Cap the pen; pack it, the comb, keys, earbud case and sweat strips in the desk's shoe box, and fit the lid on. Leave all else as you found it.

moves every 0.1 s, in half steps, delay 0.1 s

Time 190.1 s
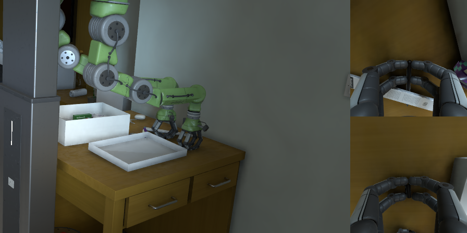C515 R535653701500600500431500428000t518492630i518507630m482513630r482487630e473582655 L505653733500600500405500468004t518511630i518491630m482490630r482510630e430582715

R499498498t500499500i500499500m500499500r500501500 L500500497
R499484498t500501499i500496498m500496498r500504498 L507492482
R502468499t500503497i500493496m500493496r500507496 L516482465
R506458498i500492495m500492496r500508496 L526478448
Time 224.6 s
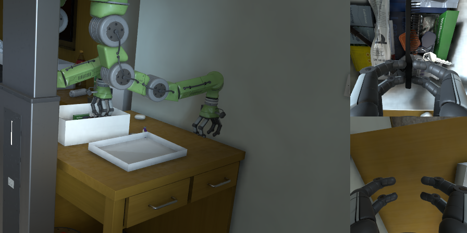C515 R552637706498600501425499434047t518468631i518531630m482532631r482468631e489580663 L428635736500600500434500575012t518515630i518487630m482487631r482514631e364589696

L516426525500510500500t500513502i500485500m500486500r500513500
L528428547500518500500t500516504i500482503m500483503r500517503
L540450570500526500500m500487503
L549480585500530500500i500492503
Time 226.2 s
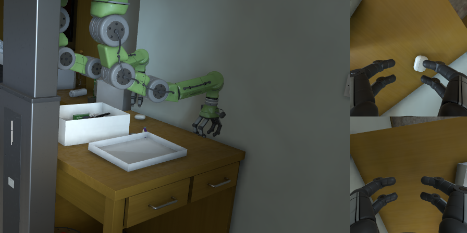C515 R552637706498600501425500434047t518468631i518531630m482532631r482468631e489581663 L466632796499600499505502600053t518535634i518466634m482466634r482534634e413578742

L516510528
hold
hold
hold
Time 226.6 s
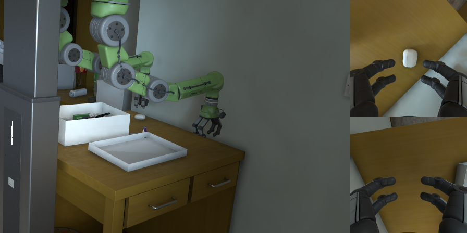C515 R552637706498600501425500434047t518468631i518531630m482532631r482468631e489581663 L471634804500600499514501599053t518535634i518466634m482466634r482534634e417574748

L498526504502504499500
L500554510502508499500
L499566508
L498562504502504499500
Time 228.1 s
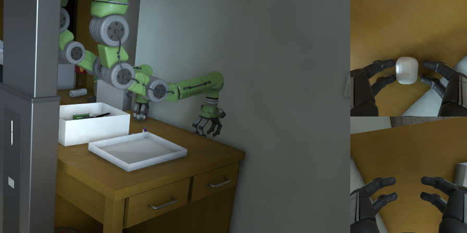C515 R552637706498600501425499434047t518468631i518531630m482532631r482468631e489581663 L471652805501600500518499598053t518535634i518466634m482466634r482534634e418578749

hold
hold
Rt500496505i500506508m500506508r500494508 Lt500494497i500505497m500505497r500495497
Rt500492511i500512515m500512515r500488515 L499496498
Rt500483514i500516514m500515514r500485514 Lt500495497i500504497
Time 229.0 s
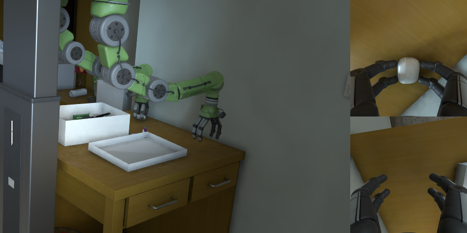C515 R552637706498600501425500434096t519444647i518555646m482555647r482445647e489581663 L471651805501600501518499598041t518529631i518472631m482472631r482527631e418578749

Rt500485500i500516500m500515500r500485500 Lt500494500i500500499m500500501r500499500
Rt500489500 Lt500499499i500502499m500501499
Rt500496500i500504500m500504500r500496500 Lt500499499i500506498m500506498r500495498
Lt500497498i500510497m500510496r500492497
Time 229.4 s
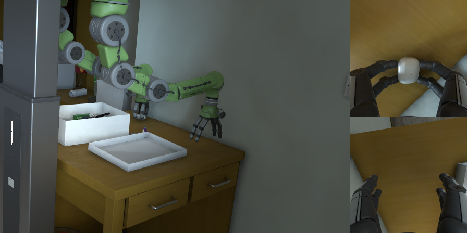C515 R552637706498600501425499434126t519425647i518574646m482574647r482426647e489581663 L471651805501600501518499598039t518528631i518473631m482473631r482526631e418578749

Rt500501500 L496494498t500495498i500510496m500510496r500491496
L492474493i500509497
L484450485i500508497r500491496
L462438463500504500500m500507498
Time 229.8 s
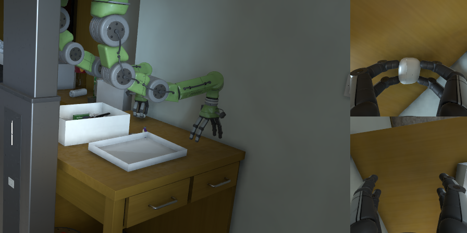C515 R552637706498600501425499434126t519426647i518574646m482574647r482426647e489581663 L470648804501600501518499598036t518528631i518476630m482476630r482525631e417578748

L441434445498508501500
L428438431498508501500
L424438429498508501500
L424442429498508501500
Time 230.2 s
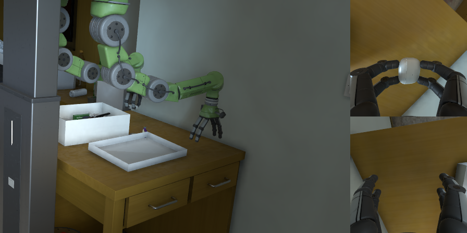C515 R552637706498600501425499434126t519426647i518574646m482574647r482426647e489581663 L458635793501600501523499597036t518528631i518476630m482475630r482525630e407584738

L425442431498508501500
L426446428498510504500
L425450427498510504500
L422466426497508502500
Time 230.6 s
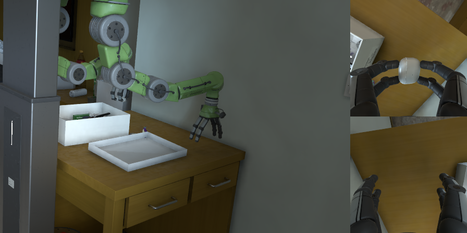C515 R552637706498600501425499434126t519426647i518574646m482574647r482426647e489581663 L442623779501600502529498596036t518528631i518476630m482475630r482525630e394584725

Re501502502 L422482426497508502500e435474427
L432494436497508502500
L449498453498506501500
L472502473
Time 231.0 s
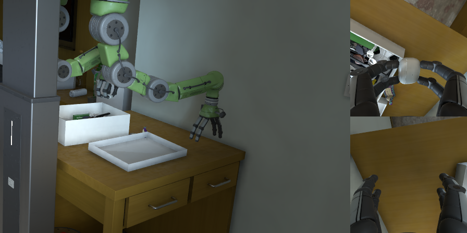C515 R552637706498600501425500434126t519426647i518574646m482574647r482426647e489581663 L428619765501600501534498594036t518528631i518476630m482475630r482525630e381581710

hold
hold
hold
hold
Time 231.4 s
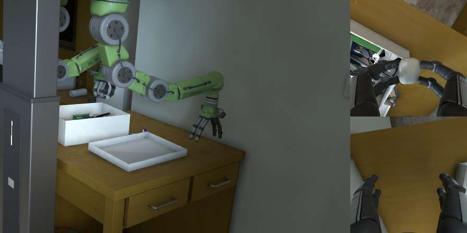C515 R552637706498600501425499434126t519426647i518574646m482574647r482426647e489581663 L426619763500600501535499594036t518528631i518476630m482475630r482525630e378581707

hold
L496500498
R496498498 L496502498
hold
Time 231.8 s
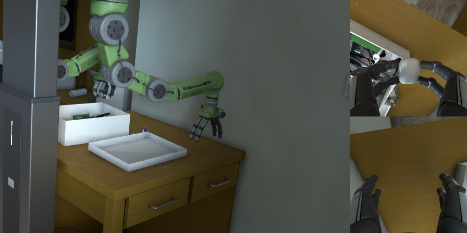C515 R552637706498600501425500434126t519426647i518574646m482574647r482426647e489581663 L425619763500600501535499594036t518528631i518476630m482475630r482525630e378581707

L499500498
hold
Lt500494497i500507498r500490496
R499494498 L499494498
R499480498e503482500 L499480498e502482503
R499466498e503464500 L499466498e504468502
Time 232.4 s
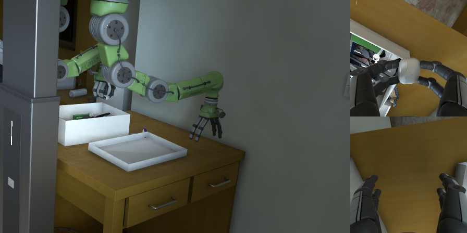C515 R552637706498600501425500434126t519426647i518574646m482574647r482426647e489581663 L425619763500600501535499594036t518528631i518475630m482475630r482525630e378581707

R500458500e501456502 L497460500e501460502
R497466500e501464502 L497466500e501466502
R497478500e502482503 L499480498
Re501496502
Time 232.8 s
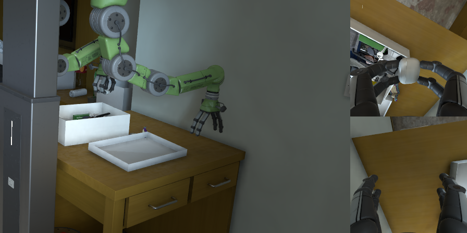C515 R552630706498600501425500434126t519426647i518574646m482574647r482426647e489574663 L425612763500600501535499594036t518527630i518475630m482475630r482525630e378574707

hold
hold
hold
hold
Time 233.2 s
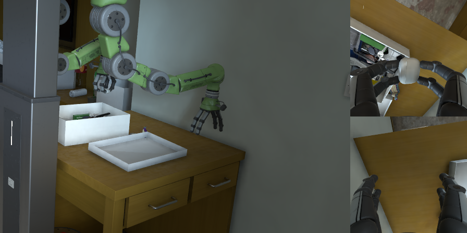C515 R552629706498600501425499434126t519426647i518574646m482574647r482426647e489574663 L426612763500600501535499594036t518527630i518475630m482475630r482525630e378573707

B496498501
R499498498 B486493502
B472486504
L496494491 B460480505
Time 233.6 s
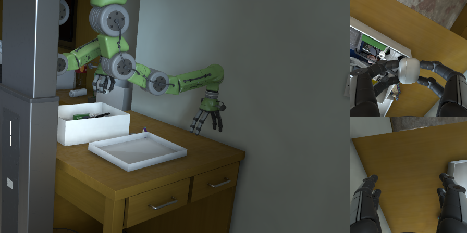C515 R551629704498600501425499434126t519426647i518574646m482574647r482426647e488574661 L424612761500600500535500594036t518527630i518475630m482475630r482525630e377573704

B451475507
B446472507
B444472508
B447474507
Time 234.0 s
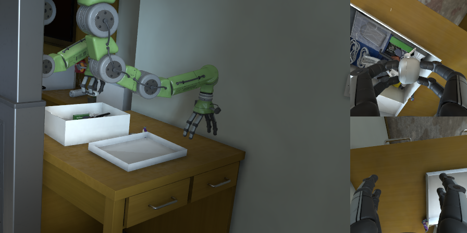C515 R542628683498600501426500433126t519426647i518574646m482574647r482426647e481574641 L415611737500600501533499594036t518527630i518475630m482475630r482525630e369573683

B454476507
B464481505
B475487504
B488494501
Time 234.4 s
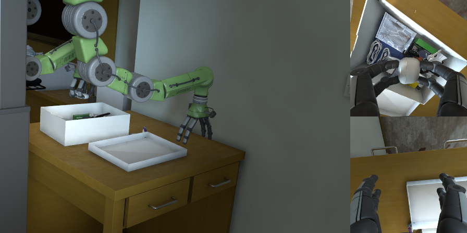C515 R536628666498600502427500431126t519426647i518574646m482574647r482426647e476573623 L407611718500600501531499595036t518527630i518475630m482475630r482525630e363573662

hold
hold
hold
hold
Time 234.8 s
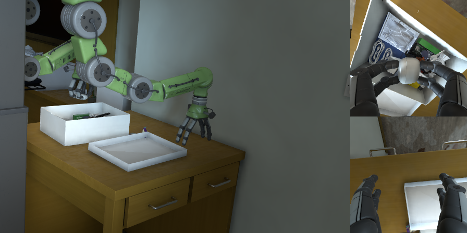C515 R536629666498600501427499431126t519426647i518574646m482574647r482426647e475573619 L407612717500600501531499595036t518527630i518475630m482475630r482525630e362573659

hold
hold
hold
hold
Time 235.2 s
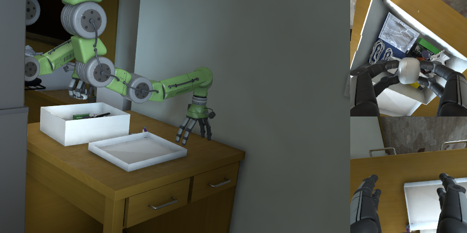C515 R536629665498600501427500431126t519426647i518574646m482574647r482426647e475574619 L407611717500600501531499595036t518527630i518475630m482475630r482525630e362573658

hold
hold
hold
hold
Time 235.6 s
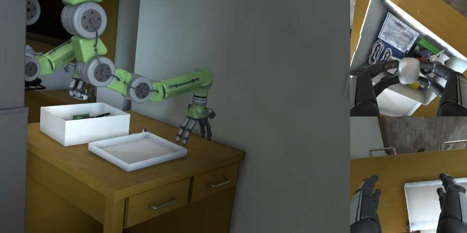C515 R536629666498600501427499431126t519426647i518574646m482574647r482426647e475573619 L407612717500600501531499595036t518527630i518475630m482475630r482525630e362573658

hold
hold
hold
L491504484500514500500
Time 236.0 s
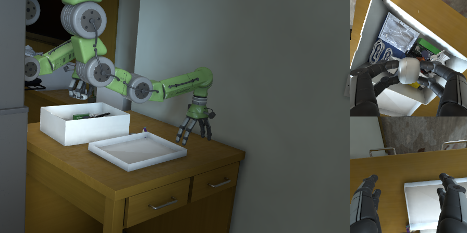C515 R536629665498600501427500431126t519426647i518574646m482574647r482426647e475574619 L407611717500600501531499595036t518527630i518475630m482475630r482525630e362573658

L482510469500528500500
L471518452500544500500
L468524444498554501500e464516452
Re501498502 L469538446498552501500e462522453
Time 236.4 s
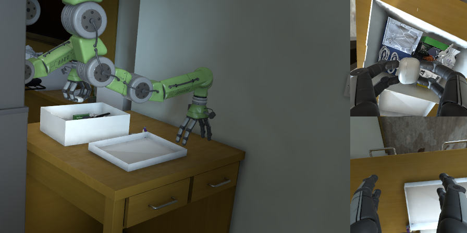C515 R536629665498600501427499431126t519426647i518574646m482574647r482426647e475573619 L403614710500600501552499585036t518527630i518475630m482475630r482525630e358575653

L474556455498544501500
L481576472498526501500
L492586489
L498578497500502500500
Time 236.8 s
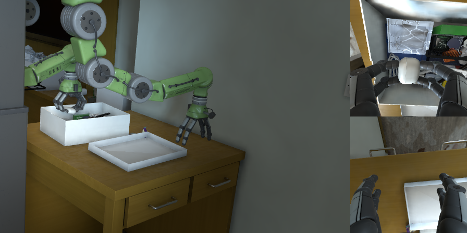C515 R536629665498600501427500431126t519426647i518574646m482574647r482426647e475573619 L398627702500600500572500569036t518527630i518475630m482475630r482525630e351582645

L499560498
L499542498
L499530498
L499516498
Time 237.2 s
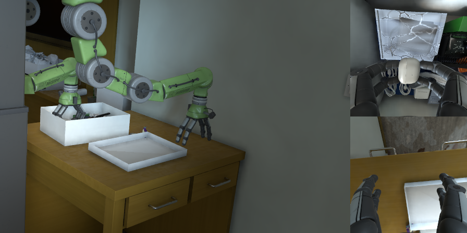C515 R536629665498600501427499431126t519426647i518574646m482574647r482426647e475573619 L398640702499600500573500569036t518527630i518475630m482475630r482525630e350588643

hold
hold
L497498500
hold
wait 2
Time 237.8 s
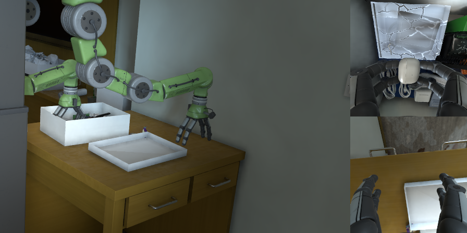C515 R536629665498600501427499431126t519426647i518574646m482574647r482426647e475573619 L398641702500600500573500569036t518527630i518475630m482475630r482525630e350588643

hold
L499502498t500496499i500505499m500505499r500493497
L499504498t500499500i500502500m500502500r500498499
Lt500501500i500499500m500499500r500501500
L500494500t500502500
L499468498t500502500i500498500m500498500r500502500
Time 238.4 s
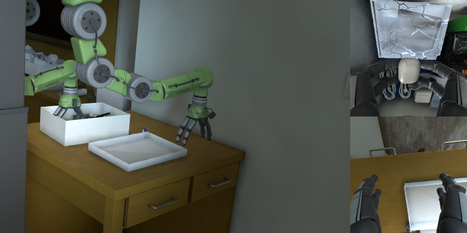C515 R536629665498600501427499431126t519426647i518574646m482574647r482426647e475573619 L398641702500600500573500569038t518528631i518474631m482474631r482526630e349588643

L499438498t500503500i500498500m500498500r500503500
L503412500t500505502i500493502m500493502r500507502
L512400503t500507507i500488509m500488509r500512509
L543416508500498500500t500513514i500488514m500488514r500512514
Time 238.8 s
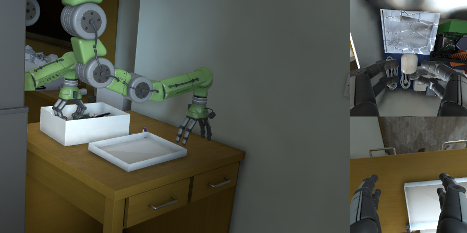C515 R536629665498600501427499431126t519426647i518574646m482574647r482426647e475573619 L399630702500600500573500569044t518532631i518472631m482471631r482529631e350584644

L576442515500496500500t500513513i500489511m500489511r500511511
L600470520499496498500i500490508m500490508r500510508
L610486523499496498500e569478565
L611494521500496500500m500496502e576482561
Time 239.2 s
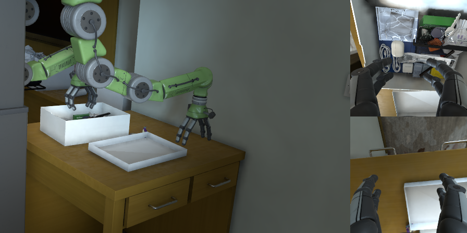C515 R536629665498600501427500431126t519426647i518574646m482574647r482426647e475573619 L413617705500600500571500570074t519546646i518456645m482456645r482544645e359577654

L611496521500496500500e581486557
L610498520500494497500t500501500e583488553
L610498523
L611500521500496497500
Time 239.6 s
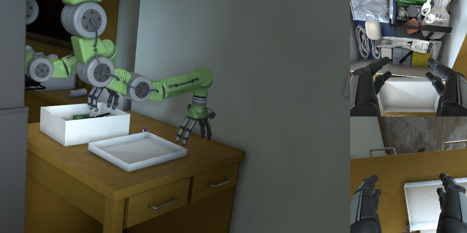C515 R536629665498600501427500431126t519426647i518574646m482574647r482426647e475573619 L436616709499600500569501573079t519547646i518452647m482452647r482548647e376573666

L612500523500496497500
L612500523502494496500
L610506523
L597528519502496496500
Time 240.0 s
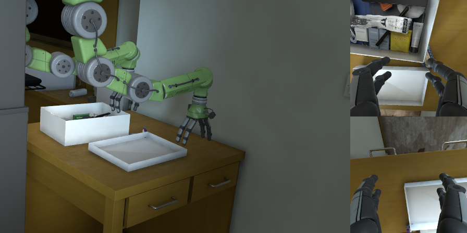C515 R536629665498600501427500431126t519426647i518574646m482574647r482426647e475573619 L460616713499600499566501575080t519548646i518452647m482452647r482548647e395568675

L580552517
L557560512502498499500
L533552510
L514532505502498496500
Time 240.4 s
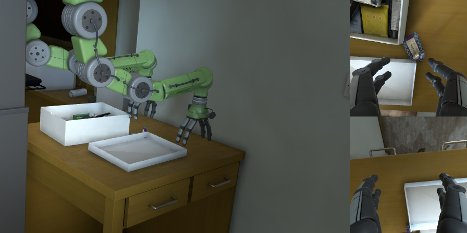C515 R536629665498600501427500431126t519426647i518574646m482574647r482426647e474573619 L478625716498600499565502576080t519548646i518452647m482452647r482548647e410565681

hold
L496502501
hold
hold
